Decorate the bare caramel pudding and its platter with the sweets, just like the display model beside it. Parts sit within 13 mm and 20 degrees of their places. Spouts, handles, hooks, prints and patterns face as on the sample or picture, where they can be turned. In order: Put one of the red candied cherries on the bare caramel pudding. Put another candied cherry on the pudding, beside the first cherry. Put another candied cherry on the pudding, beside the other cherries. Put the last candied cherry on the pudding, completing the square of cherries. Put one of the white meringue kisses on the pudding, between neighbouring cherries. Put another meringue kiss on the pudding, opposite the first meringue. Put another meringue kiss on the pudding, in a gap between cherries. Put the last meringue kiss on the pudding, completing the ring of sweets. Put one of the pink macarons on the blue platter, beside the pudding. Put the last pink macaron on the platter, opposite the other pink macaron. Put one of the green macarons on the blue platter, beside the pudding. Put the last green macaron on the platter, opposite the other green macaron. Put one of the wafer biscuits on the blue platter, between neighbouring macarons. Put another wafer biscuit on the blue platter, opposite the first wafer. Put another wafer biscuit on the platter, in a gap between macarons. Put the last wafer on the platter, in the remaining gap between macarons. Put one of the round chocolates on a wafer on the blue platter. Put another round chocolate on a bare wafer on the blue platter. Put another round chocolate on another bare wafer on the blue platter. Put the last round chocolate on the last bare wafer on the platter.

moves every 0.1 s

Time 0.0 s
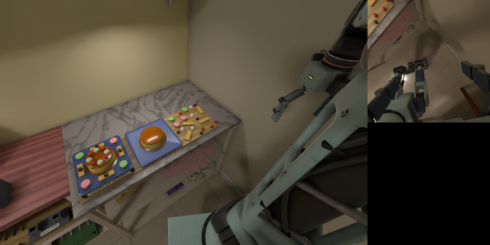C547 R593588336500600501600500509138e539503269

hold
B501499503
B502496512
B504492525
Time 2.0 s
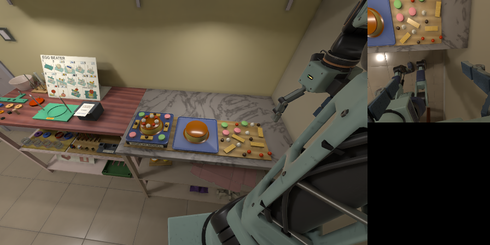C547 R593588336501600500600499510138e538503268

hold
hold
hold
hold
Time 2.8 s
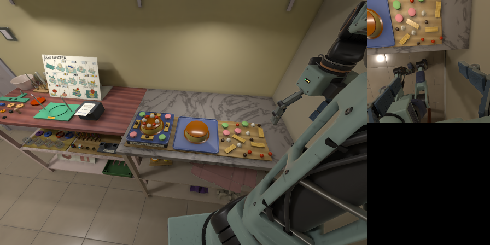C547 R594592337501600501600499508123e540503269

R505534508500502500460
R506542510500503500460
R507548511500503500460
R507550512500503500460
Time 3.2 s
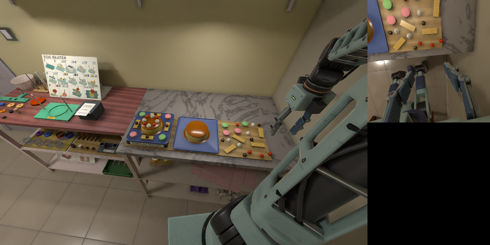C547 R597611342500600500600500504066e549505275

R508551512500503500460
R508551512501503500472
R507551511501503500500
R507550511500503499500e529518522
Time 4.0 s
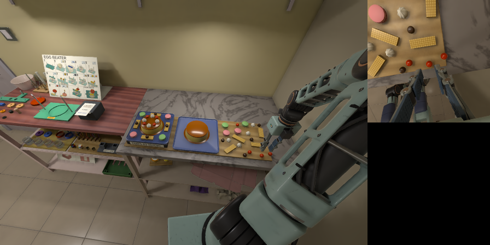C547 R603654351499600500600501495031e574521295

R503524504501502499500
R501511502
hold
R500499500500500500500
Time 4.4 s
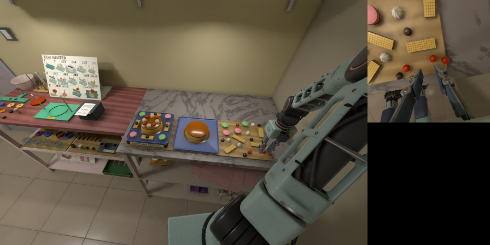C547 R603658352500600500600500494031e576524298

hold
R500500500
hold
R501500501500496500500
R503500502500491500500
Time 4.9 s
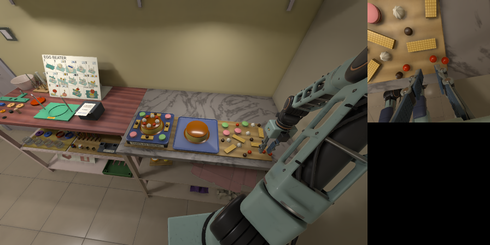C547 R603658352500600500600500498031e576525298

R504500503500487500500
R505499505500485500500
R506499506500485500500
R507499507500485500500
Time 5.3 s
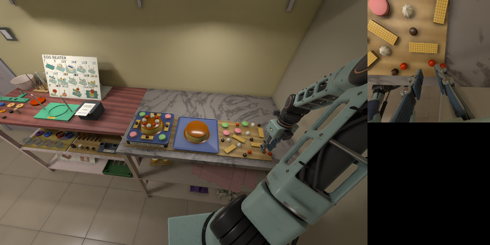C547 R606658354500600500598500520031e579526298

R507500506500484500500
R506501506500484500500
R504503504500486500500
R503503503500489500500
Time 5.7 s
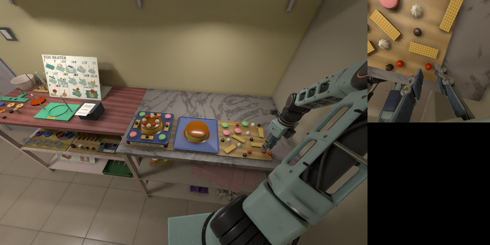C547 R608659356500600500591500541031e582529298

R501502501501493500500
hold
R500500500500500500500
hold
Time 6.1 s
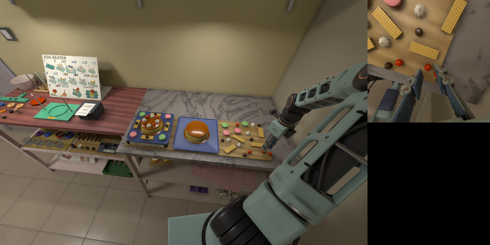C547 R608659357500600500590500544031e583529298

hold
R499510499
R498519499
R498519500
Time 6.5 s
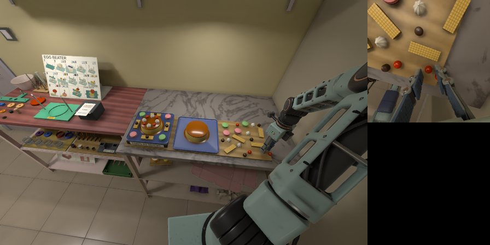C547 R608664357500600500590500544031e584531299

R500513500
R500508500
R500504500
hold
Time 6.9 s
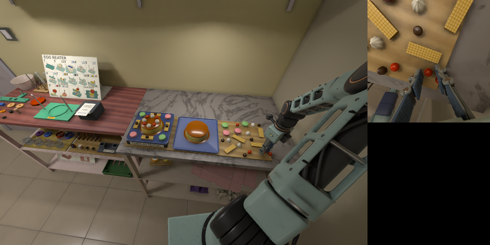C547 R608667357500600500590500544031e585533301

R500500500
R500500500500500500489
hold
hold
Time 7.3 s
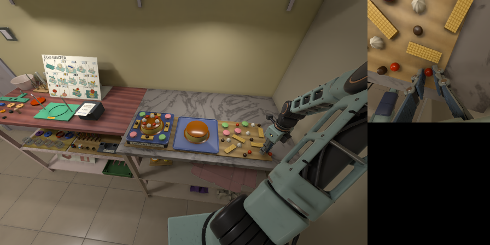C547 R608667357500600500590500544020e585533301

hold
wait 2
R500494501
R497487502
R487482504500504500500
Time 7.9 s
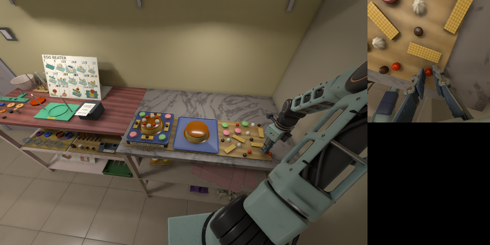C547 R607665357500600500590500544020e584532300

R475482506500507500500e484486499
R464483510500510500500e479486503
R457485513500512500500e475487506
R453487514500512500500
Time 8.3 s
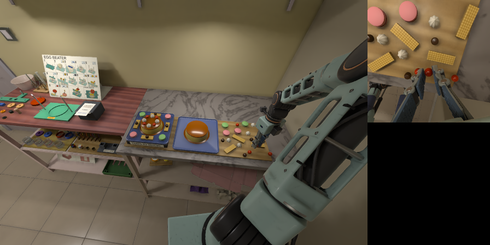C547 R593657361500600500595500531020e575525301

R453489514499512500500
R454491513499512500500
R453492514500512500500
R453492514500513501500
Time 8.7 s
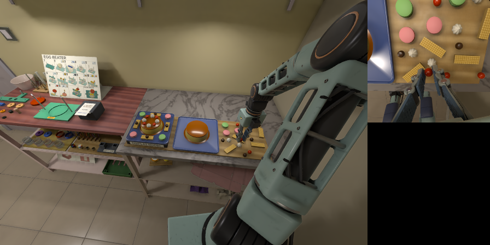C547 R573653367501600500599499513020e563521305

R453492514500513501500
R453493514500512500500
R452494514500512500500
R452495514500512500500
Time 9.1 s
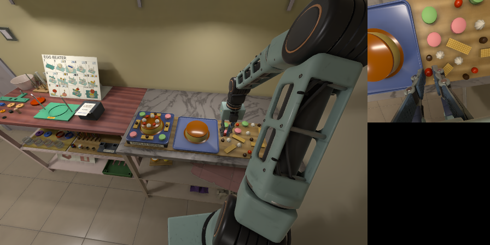C547 R555650373501600500600499497020e552520310

R453495514500512500500
R455497514500512500500
R458500513500513501500e483505511
R468505509500512501500e488505510
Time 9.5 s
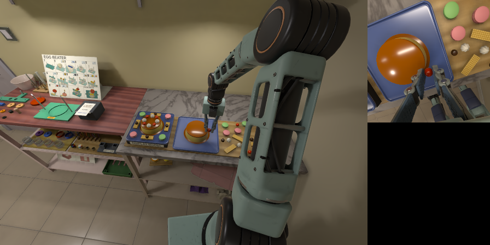C547 R535648379501600500598499479020e542521314

R480507506501509500500e491505508
R490505503501505500500
hold
hold
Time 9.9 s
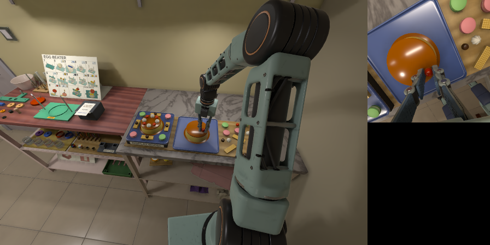C547 R527650381500600500595500467020e540522317

hold
hold
R499506500
R499511501
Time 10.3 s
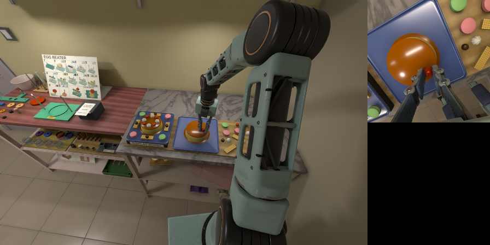C547 R527651381500600500595500468020e540523317

R499510501
R500505501500500500510
hold
hold
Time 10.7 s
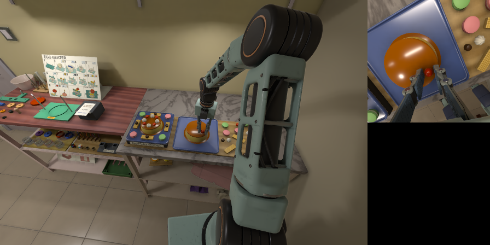C547 R527654381500600500595500468030e540524319

hold
hold
hold
R500493500
R500486499
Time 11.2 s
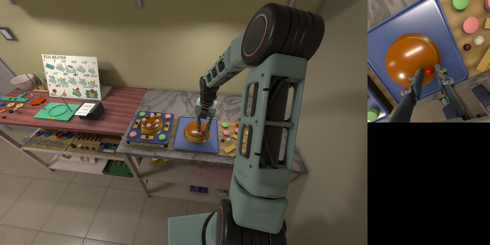C547 R527653381500600500595500468030e540524318

R503477498500503500500
R509473496500506500500
R525480491500507500500
R539492485499508500500
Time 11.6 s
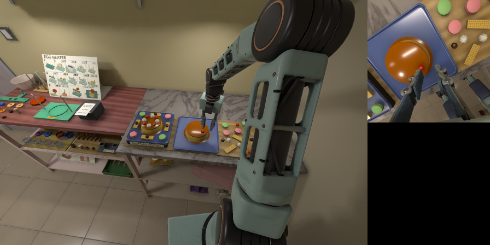C547 R534643378500600500592500460030e541518311

R546501482499510500500
R545505482500510500500
R546508481500509500500
R546510482500509500500
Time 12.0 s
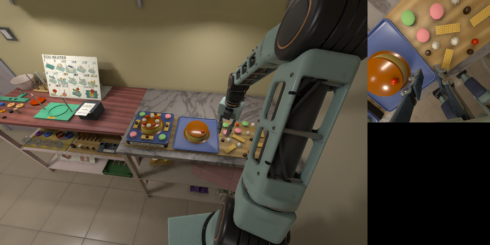C547 R554646370500600500585500447030e547516306

R545511483500509500500
R545511482500509500500
R545512482500509499500
R544514483500510499500
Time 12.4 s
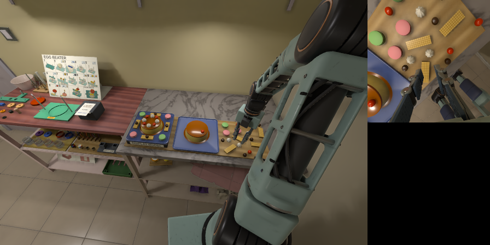C547 R573651363500600500577500436030e554517304

R542516483499510500500e522507500
R538516485500509500500e522508501
R528515489500508500500e516508503
R516513494500507499500e509507505
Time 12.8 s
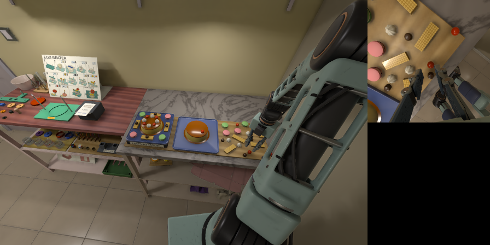C547 R588658357499600500567501426030e563521305

R507508497
hold
R500500500
R500500501500500500500
hold
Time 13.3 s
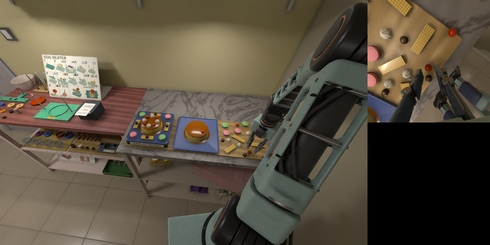C547 R589659356500600500566500425030e564522306

R499502500
R499509500
R500517500
R500518500
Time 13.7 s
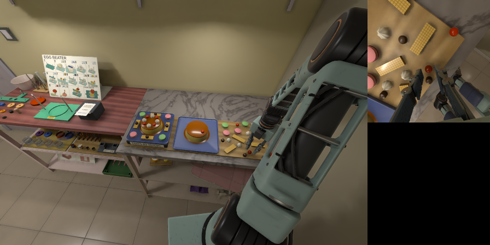C547 R589663356500600500566500425030e565524308

R500514500
R500508499
R500504500
hold
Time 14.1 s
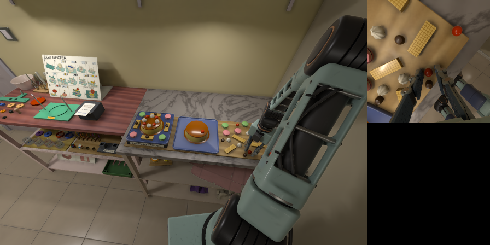C547 R589667356500600500566500425030e566526310

hold
R501500500500500500489
hold
R500500499
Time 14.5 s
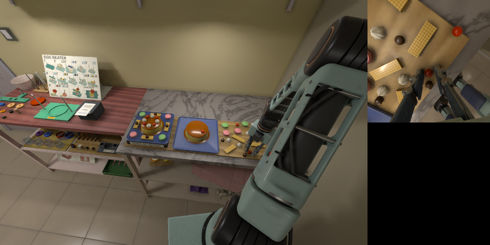C547 R589667356500600500566500425027e567526310

hold
hold
hold
R500494500
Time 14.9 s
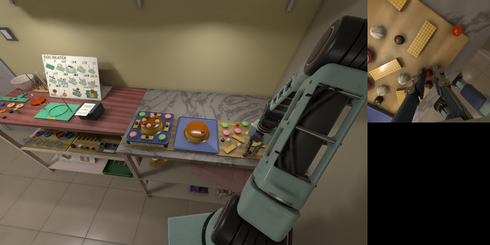C547 R589667356500600500566500425019e566526310

R498486501
R489480504
R479477507
R467478511
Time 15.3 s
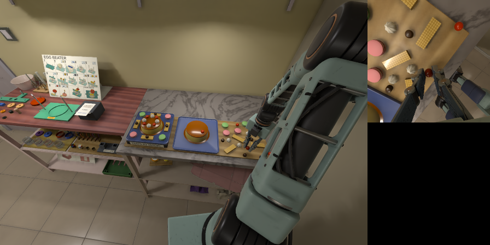C547 R582658358500600500566500425019e562522307

R459481514
R456484516
R455487515
R454489515
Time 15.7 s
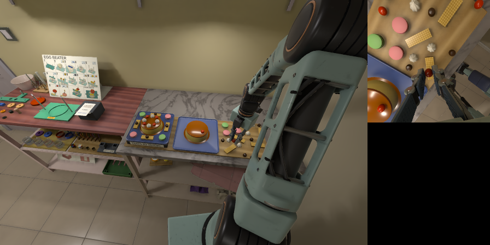C547 R563652365500600500566500425019e551518307

R454490516
R454492516500500500500
R454493516
R453493516
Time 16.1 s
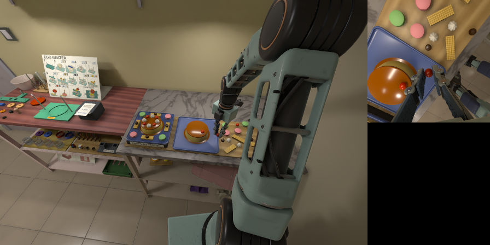C547 R543648372500600500566500425019e542517308

R453494516e485504508
R453496516
R454498516
R455501515
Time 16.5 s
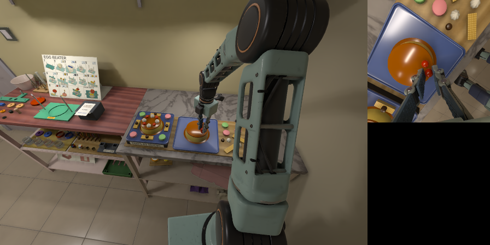C547 R525646378500600500566500425019e534519313

R459505514
R471509510
R484512506
R493508503
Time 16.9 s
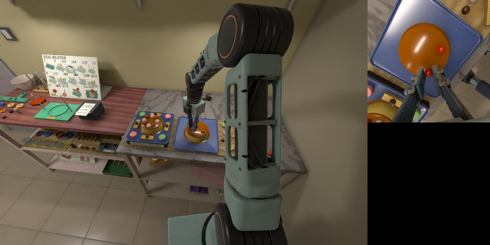C547 R512650383500600500566500425019e528523318

hold
hold
hold
hold
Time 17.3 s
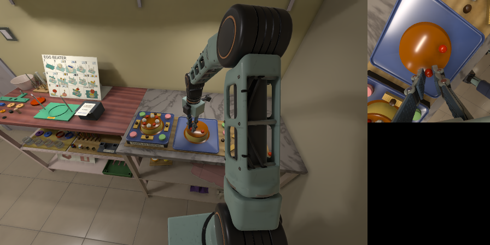C547 R511650383500600500566500425019e528523318

R501506500
R501512499
R500511499
R500506500500500500510
